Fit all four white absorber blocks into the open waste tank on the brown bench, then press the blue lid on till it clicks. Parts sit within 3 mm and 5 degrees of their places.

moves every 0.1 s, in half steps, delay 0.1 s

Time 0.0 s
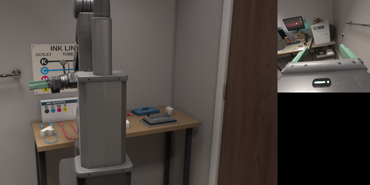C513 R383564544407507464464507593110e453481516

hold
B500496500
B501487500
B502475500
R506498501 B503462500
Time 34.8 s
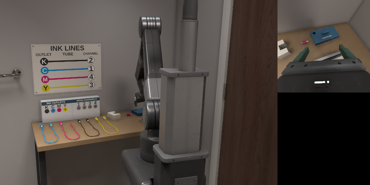C513 R511618676499564577596480518105e514500580

R451498500494448487500
R451498500492450485500
R451498500492450485500
R451500500492448485500
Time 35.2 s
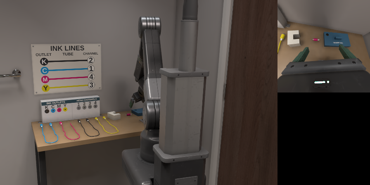C513 R499617676475569568577472557105e512500581

R451502500493448483500
R452502498493450481500
R454502496493450481500
R456504497492448478500
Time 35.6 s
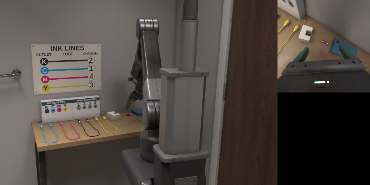C513 R490618676463576554550468580105e510502583

R456506497492450476500
R456506497492452476500
R458506497492452474500
R462506498493452472500
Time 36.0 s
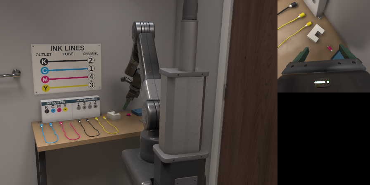C513 R480620676461585534512468594105e505506587

R462508498493454472500
R464508498491456472500
R466510498491458470500
R468512499491460470500
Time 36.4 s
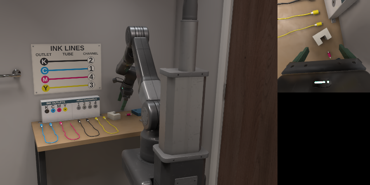C513 R471622676473595514469477592105e496514592

R468514499491462470500
R472516499493466470500
R476518500494472473500
R484520499495480481500
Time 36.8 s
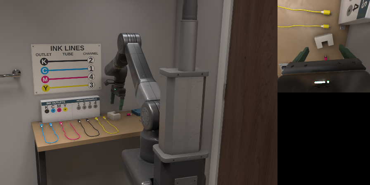C513 R466624676490599504444491583105e488520594

R490518498496488487500
R496514499
R500510498
hold
